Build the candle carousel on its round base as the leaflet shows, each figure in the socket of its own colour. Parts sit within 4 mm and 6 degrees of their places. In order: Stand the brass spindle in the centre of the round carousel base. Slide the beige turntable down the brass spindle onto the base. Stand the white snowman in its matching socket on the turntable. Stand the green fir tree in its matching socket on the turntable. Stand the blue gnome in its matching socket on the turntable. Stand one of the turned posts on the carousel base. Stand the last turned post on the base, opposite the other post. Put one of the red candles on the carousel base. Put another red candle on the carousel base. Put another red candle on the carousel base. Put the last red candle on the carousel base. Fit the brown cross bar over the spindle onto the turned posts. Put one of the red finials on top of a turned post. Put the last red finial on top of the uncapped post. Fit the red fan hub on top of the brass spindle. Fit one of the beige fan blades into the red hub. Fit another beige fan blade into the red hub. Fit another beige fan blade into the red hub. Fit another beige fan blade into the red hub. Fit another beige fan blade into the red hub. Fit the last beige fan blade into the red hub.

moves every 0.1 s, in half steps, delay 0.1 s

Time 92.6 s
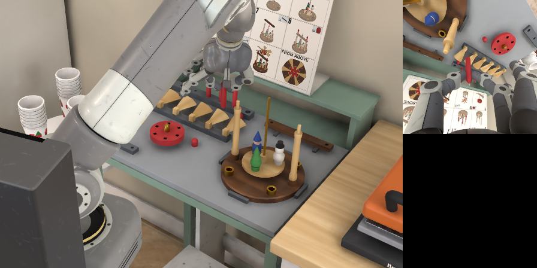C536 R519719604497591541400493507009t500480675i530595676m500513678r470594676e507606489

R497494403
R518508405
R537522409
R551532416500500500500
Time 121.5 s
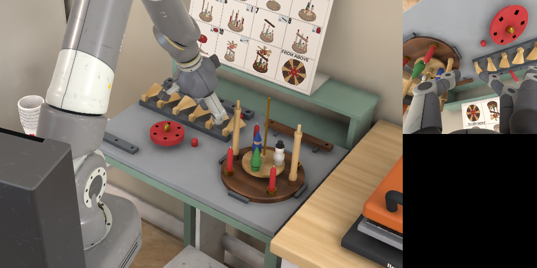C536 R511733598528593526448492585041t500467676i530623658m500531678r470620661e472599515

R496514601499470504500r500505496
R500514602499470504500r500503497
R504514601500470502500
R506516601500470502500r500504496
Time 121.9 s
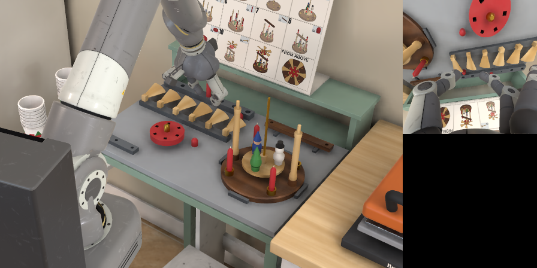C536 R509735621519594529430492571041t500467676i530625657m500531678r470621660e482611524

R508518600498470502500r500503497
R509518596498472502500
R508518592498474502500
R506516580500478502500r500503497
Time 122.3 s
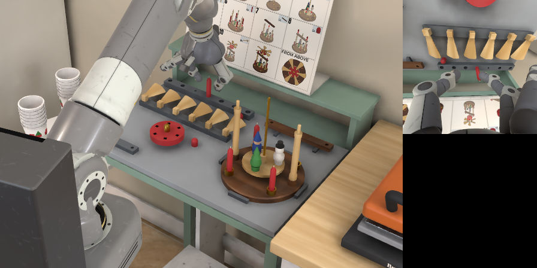C536 R510738643510595530416492554041t500467676i530625657m500531678r470620661e491628535

R505516564500482502500
R504514542502488500500r500503497
R500512522502492500500r500503497
R500508510r500503497
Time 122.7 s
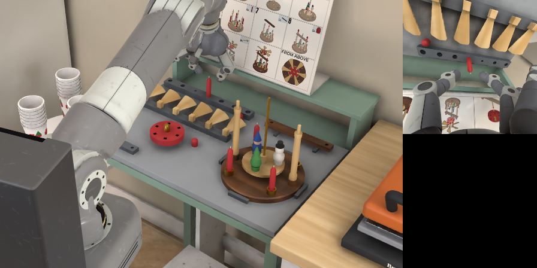C536 R511742657504595529410491542041t500467676i530625657m500531678r470618663e491646544

hold
Rr500505496
R500500502
hold
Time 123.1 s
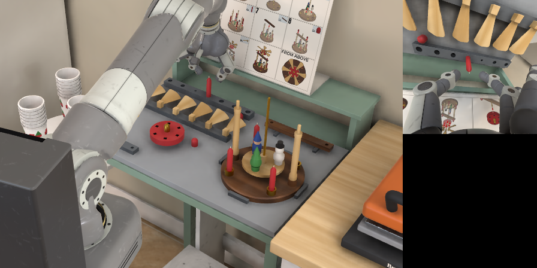C536 R511742658504595530409491540041t500467676i530625657m500531678r470616665e491648545

Rr500505496
Rr500504496
hold
R500504498t500504500m500496500r500503497
R500514498t500506500m500494500
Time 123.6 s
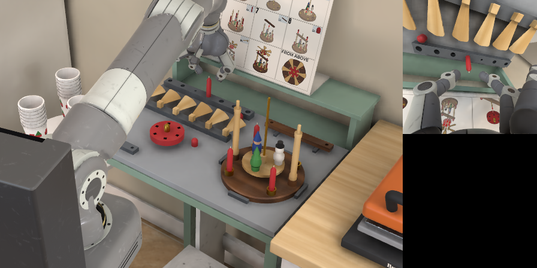C536 R511742659504595530409491540041t500467676i530625657m500531678r470621660e491648545

R500524498
R500532500t500506500m500494500
R500534500t500506500m500494500
R500528500t500506500m500494500
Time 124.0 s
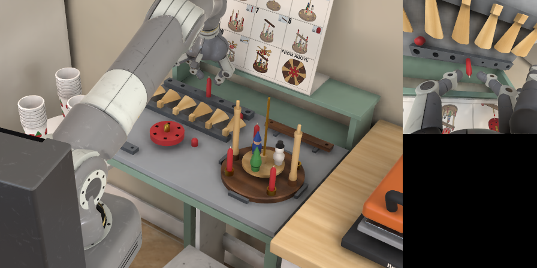C536 R511746658504595530409491541031t500472676i530625657m500526678r470621661e492650546

R500518500t500506500m500494500
R500508500t500506500m500494500
Rt500506500m500494500
Rt500506500m500494500
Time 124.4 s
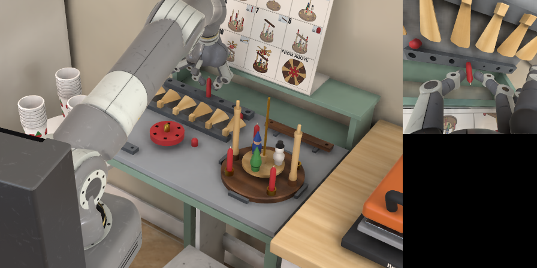C536 R511751659504595530409491540015t500479676i530625657m500518679r470621661e492652546

Rt500503500m500497500
Rt500503498i500499501m500494497
Rt500505497i500496503m500490495r500500499
Rt500507496i500492506m500487494r500496503
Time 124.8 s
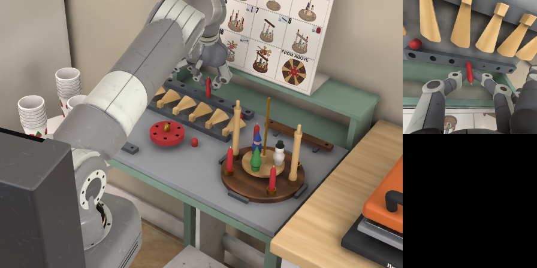C536 R511750659504595530409491540010t500482676i530625657m500516679r470621661e492652546

Ri500493506r500493505
Rt500508497i500492506r500494504
Ri500492506r500497502
Ri500492506
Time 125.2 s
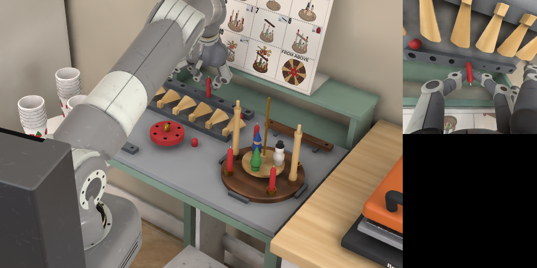C536 R511751659504595530409491540008t500483675i530617664m500514678r470609670e492652546

Ri500492505r500502499
Ri500492505
R500494500
R500484498i500493504
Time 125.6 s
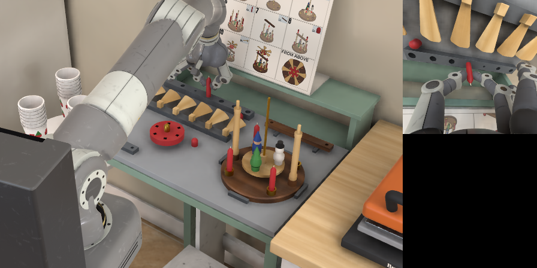C536 R511751659504595530409491540008t500483675i530606671m500514678r470607671e492652546

R499472496500502500500
R501466494500506500500
R505470483500514500500i500497501
R509476472500520500500
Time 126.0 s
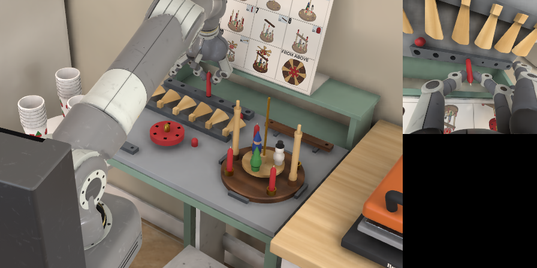C536 R511745658505595530410491542008t500483675i530600674m500514678r470608670e491647545

R511478463500528500500i500498501
R512478457500534500500i500496501e495444475
R511480455500536500500
R513484454500536500500
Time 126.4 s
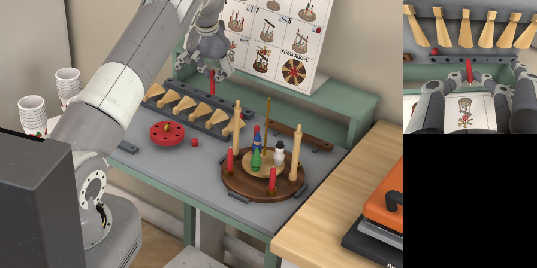C536 R513739650511595529421491560008t500483675i530597676m500514678r470608670e491636540

R514484456500536500500
R514484458500538500500
R516486458498538500500
R516488458498536500500
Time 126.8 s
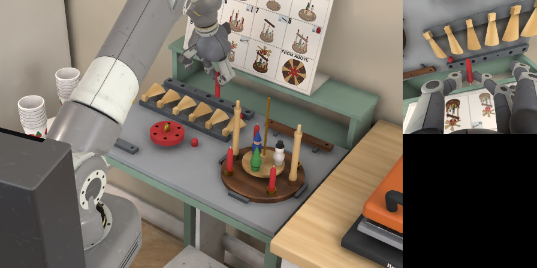C536 R517736642518595527438490578008t500483675i530594676m500514678r470608670e487626536

R514490460500536500500
R517488462500538500500
R519488462498538500500
R519492464498536498500
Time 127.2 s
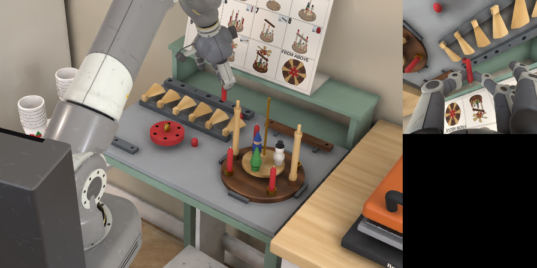C536 R521732631525595520466489594008t500483675i530594676m500514678r470608670e482620534

R522492465500536498500
R522492467500536500500
R522494467498538500500
R524494469498538500500
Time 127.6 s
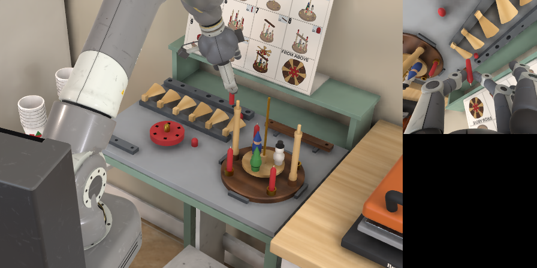C536 R526730623530595512494489599008t500483675i530594676m500514678r470608670e479617533

R523494471498536498500
R525494471500536498500
R527498472500538500500
R529498472500538500500
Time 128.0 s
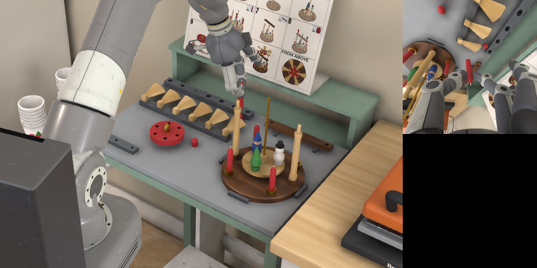C536 R531728617532595504519490598008t500483675i530594676m500514678r470608670e477617533

R529500474498536500500
R529500474498536500500
R529502474500536500500
R529502474500536500500
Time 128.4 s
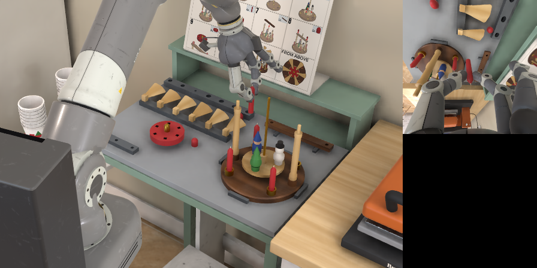C536 R538727610531595493549490586008t500483675i530594676m500514678r470608670e479620535

R531504473500538498500
R532506475500538498500
R530508476498536500500
R531508473500536500500
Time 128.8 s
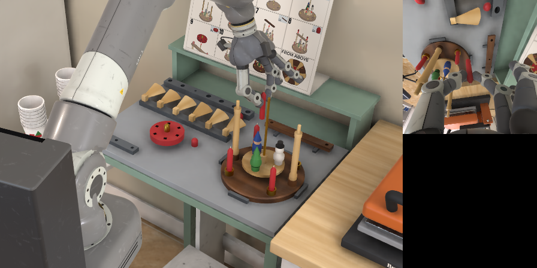C536 R545728604529595485572489568008t500483675i530594676m500514678r470608670e481623537

R531510471500536500500
R529510470500536500500
R529514470500536500500
R529514470500536500500
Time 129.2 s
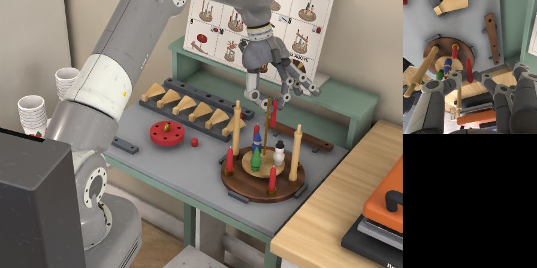C536 R551729599524595478587490549008t500483675i530594676m500514678r470608670e485628538

R528516468500538500500
R528516468500538500500
R526518466500536500500
R526518466500536500500
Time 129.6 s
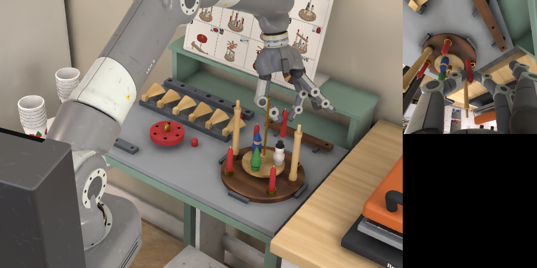C536 R558732591515595472598490518008t500483675i530594676m500514678r470608670e490633539

R524522465500536500500
R524522467500536500500
R521522471500530500500
R518522476500524500500
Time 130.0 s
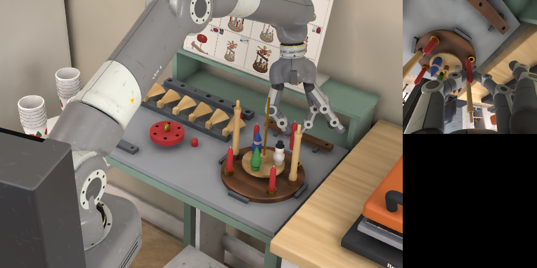C536 R563736584508595469599489494008t500483675i530594676m500514678r470608670e495637538

R511520484500516500500
R504518491500508500500
R501512496500504500500
R502506498
